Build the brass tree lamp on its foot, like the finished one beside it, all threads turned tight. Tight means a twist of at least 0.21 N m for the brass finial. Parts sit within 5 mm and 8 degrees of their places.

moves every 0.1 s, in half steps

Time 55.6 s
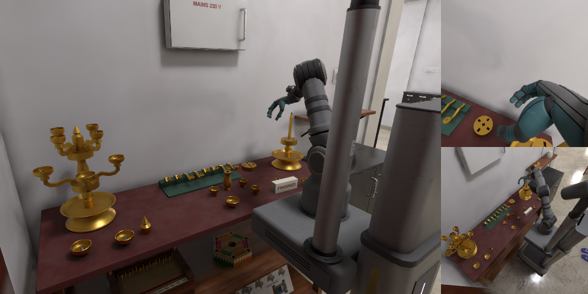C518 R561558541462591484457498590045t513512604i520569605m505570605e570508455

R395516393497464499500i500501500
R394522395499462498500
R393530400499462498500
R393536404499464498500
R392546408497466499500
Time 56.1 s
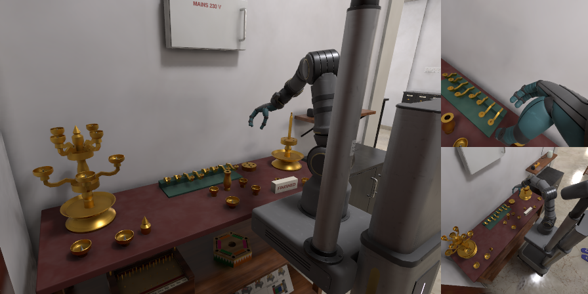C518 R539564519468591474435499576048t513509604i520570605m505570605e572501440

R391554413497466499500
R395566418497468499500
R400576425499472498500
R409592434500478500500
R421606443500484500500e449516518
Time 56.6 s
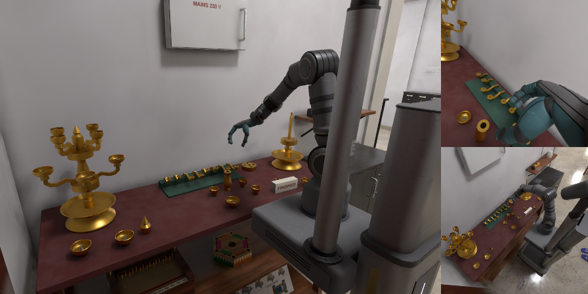C518 R517580503475591468420500561048t513509604i520570605m505570605e569501437

R439616458500490500500
R458616470
R478596484
R491570493
R497540499
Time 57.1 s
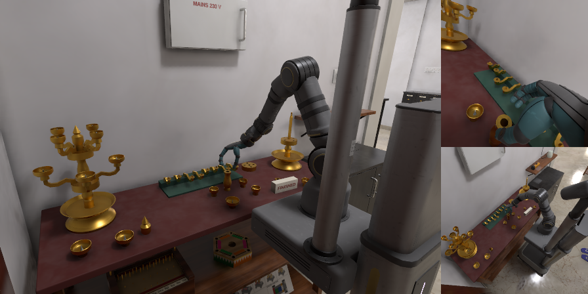C518 R510601498477591467418500558048t513509604i520570605m505570605e559506444

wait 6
R501498502
hold
hold
R503512501
R502526499500502500500t500503500i500497500m500497500
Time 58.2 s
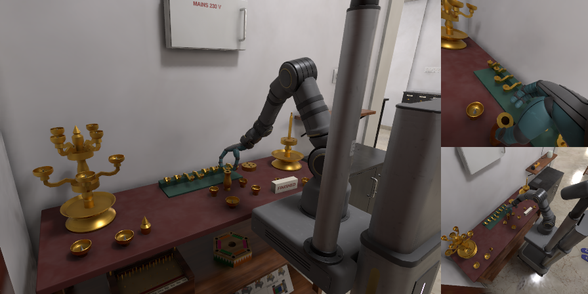C518 R510602498476591467419500558048t513509604i520570605m505570605e557507445

R502534499t500506500i500495500m500495500
R502530499i500495500m500495500
R503520501t500501500i500499500m500498500
Rt500504500i500498500m500498500
Rt500501500i500498500m500498500
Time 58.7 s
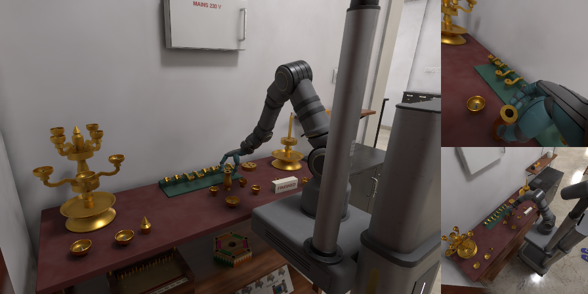C518 R510608498476591467419500559039t513514604i520565605m505565605e555509448

Rt500503500
Rt500508499i500495499m500495499
Rt500504500i500496500m500496500
Rt500504500i500496500m500495500
Rt500500501i500497501m500496501
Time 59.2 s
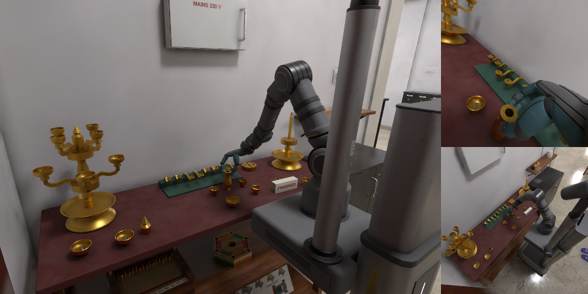C518 R510608498476591467419500559027t513519604i520560605m505559605e555509448

Rt500498500i500496500m500496500
Ri500495500m500495500
Ri500496500m500495500
R500500500i500500499m500495500
Ri500501500m500497500
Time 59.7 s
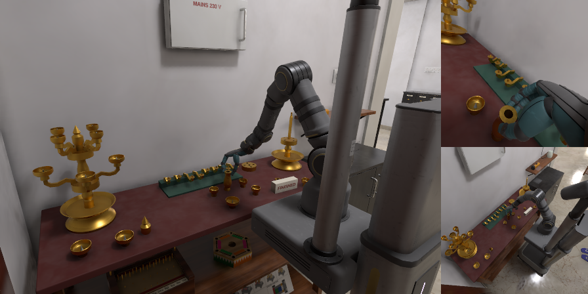C518 R510608498476591467419500559025t513517604i520556605m505554606e555509448

Rt500507499i500497499m500498499
Rt500511498i499494499m500497498
R500498500t500508499i499495499m500498498
R500488500t501508499i499495499m500496498
R501476502t501509498
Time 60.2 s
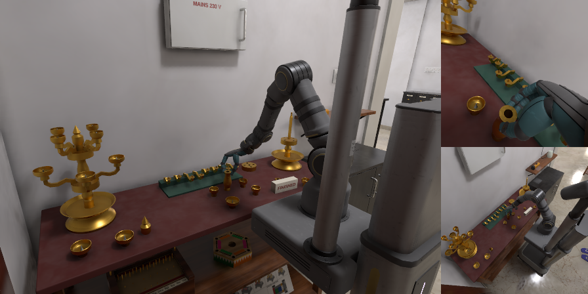C518 R510607497476591467419500559023t512519604i520555605m505553605e555509447

R501470502t501511497i499494498m500495498
R503470501t502513497i499493498m500495498
R503476501t502514497i499492498m499494498
Rt502515497
Rt502516496i499491497m499493497
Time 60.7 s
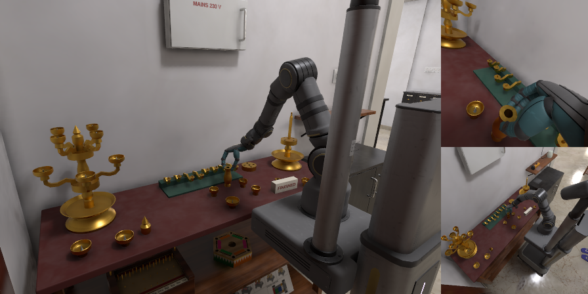C518 R510603498476591467419500559021t512520604i520555605m505553605e558507445

hold
hold
R508480510
R521462523
R542442549500502500500
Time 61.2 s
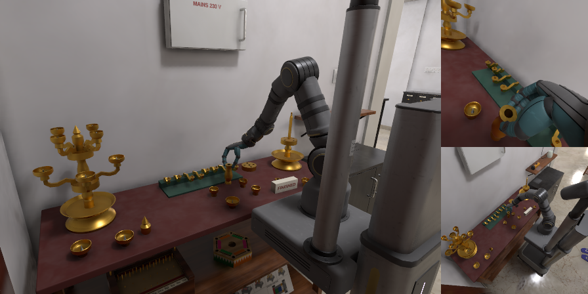C518 R512599500476591467419500559021t513520604i520555605m504553604e559506445

R563430571500506500500
R579426587500518500500
R587426591498530501500
R590426589498540501500
R592424587498548501500
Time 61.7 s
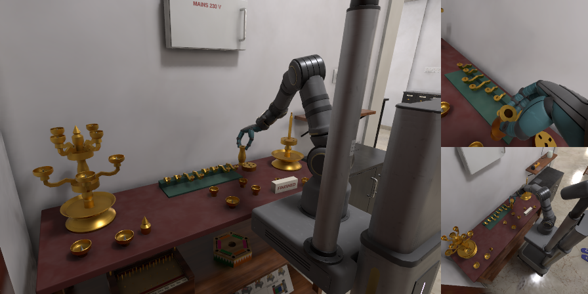C518 R529584517471591471431500572021t513520604i520555605m504552604e564505446

R591420580500554500500e523490486
R592416576500560500500
R592412570500562500500
R591408566500564500500
R591404561500564500500
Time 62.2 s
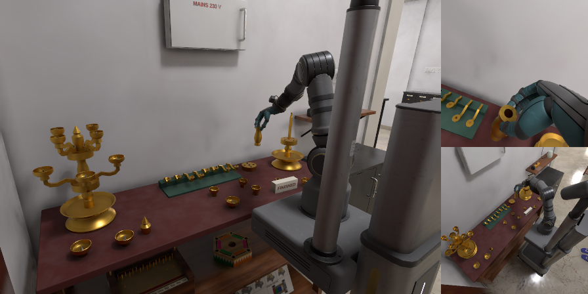C518 R548566533461591486468501595021t512520604i520555605m504553604e569502442

R591402560500564500500
R591402560500564500500
R590404558500564500500i499490497m501494498
R591406560500562500500
R593408561501558502500e474516534
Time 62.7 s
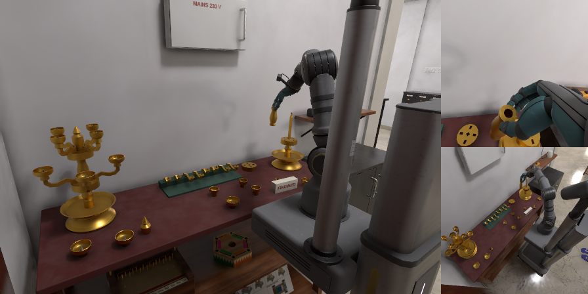C518 R567546546459591505514501599021t512520604i520555605m506553605e571502440

R598416568501556502500
R597424572500550500500
R594440575500542500500
R587458574500532500500
R569480559
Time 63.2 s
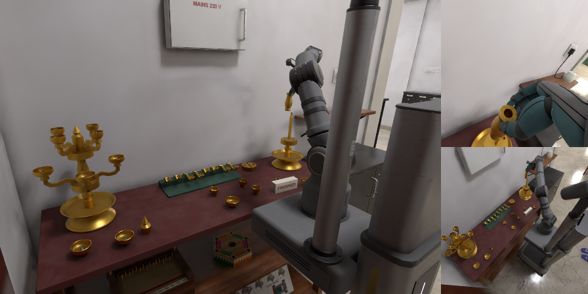C518 R587533562462591517545502590021t512520604i520555605m506553605e568509456

R548496541502510499500
R524504521
hold
hold
hold
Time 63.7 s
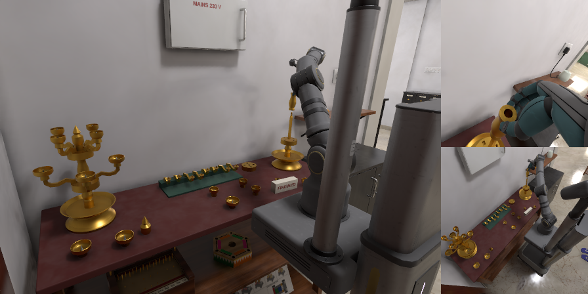C518 R592533566463591519547501588021t512520604i520555605m506553605e571513463

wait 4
R499496498
hold
hold
hold
R500508500497500497500t503516496m499494498
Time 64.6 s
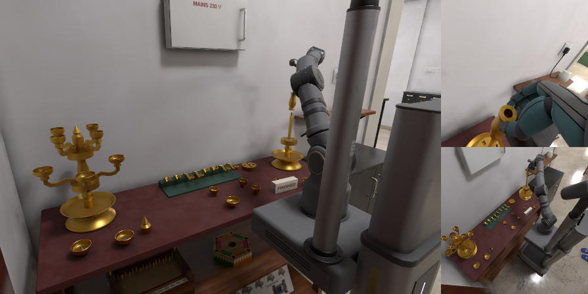C518 R591533566463591519547501588021t512520604i520555605m506553605e571513462

R498520501494500494500
R499532503
R498538501
R500540500
R499544498
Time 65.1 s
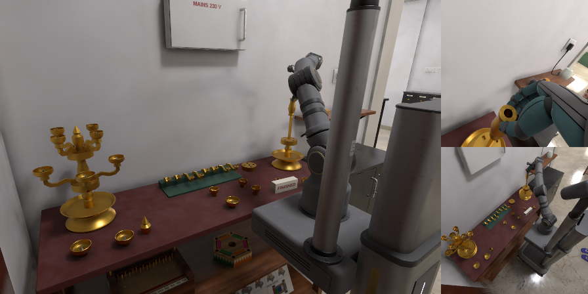C518 R591541566465592516547502588021t513520604i520555605m505552605e569514462

R500558500
R500576500
R500596500e481504500
R500608500
R499600498
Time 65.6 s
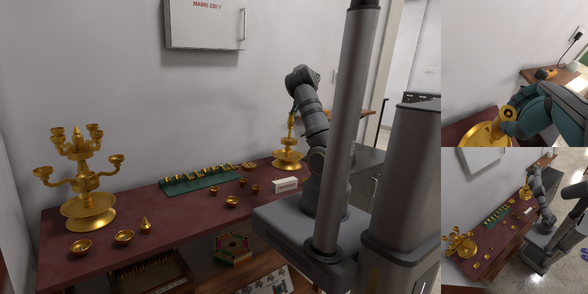C518 R591559566465592516547502588021t513520604i520555605m505552605e566514462

R499584498
R499562498
R500544500
R500524500
hold
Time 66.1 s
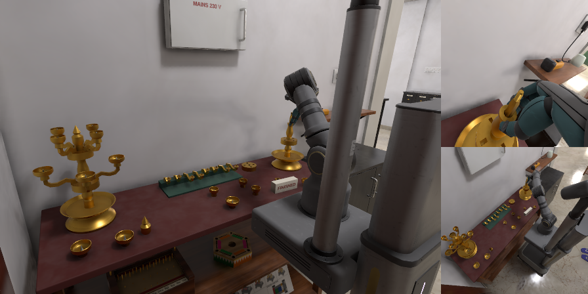C518 R591571566465592516547502588021t513520604i520555605m505552605e566515463

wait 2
R500502500t502512497i498492498m500496499
Rt501504499i499497499m500499499
Rt500499500i500501500m500501500
Rt500499500m500502500
Rt500498500i500502500m500502500
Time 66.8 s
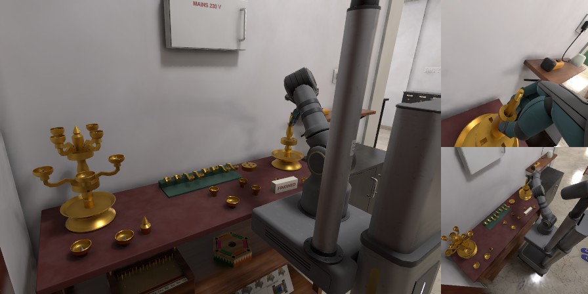C518 R591571566465592516547502588024t513519604i520557605m505554605e566515463

Rt500498500i500502500m500503500
Rt500496500i500504500m500504500
R500498500t500497500m500505500
Rt500499500i500503500m500505500
Rm500504500
R500498500t500499500i500503500m500505500
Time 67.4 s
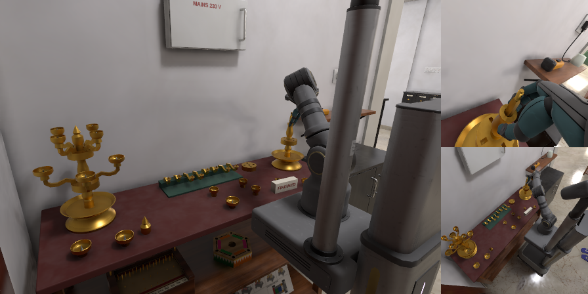C518 R591571566465592516547502588033t513516604i520561605m505560605e566515463

R496486501t499495500i500506500m500507500
R492474501
R490466501
R492468501
R494478500
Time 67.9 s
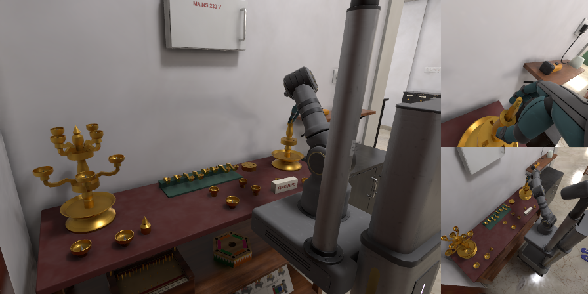C518 R590566566465592516547502588043t512511604i520567605m505567605e565514462

hold
R498496501
hold
hold
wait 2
R484484510500490500500t500498500i500503500m500502500
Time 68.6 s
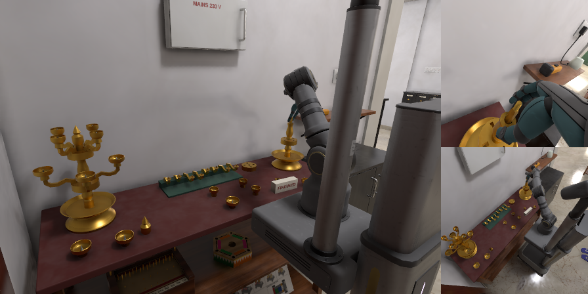C518 R589565566465592516547502588044t512511604i520567605m505567605e565514462

R462472519500480500500t500492500i500508500m500508500
R424482520503466501500t500487500i500513500m500513500
R393508510503458501500t500483500i500517500m500517500
R377540492504450501500t500486499i500514499m500515500
R376566478504446501500e487498492
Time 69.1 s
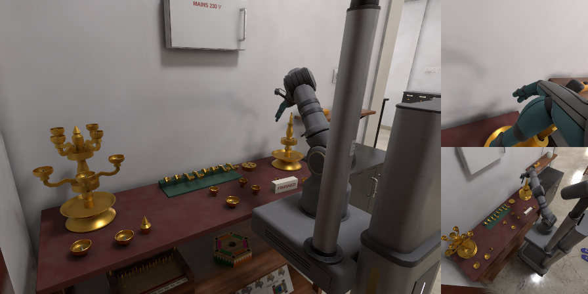C518 R571566567462592508521501598081t512493604i521587605m505586605e565515463

R385588468503442503500
R396600462503438503500
R404610461503436503500
R413616463503432501500
R422624464503434501500
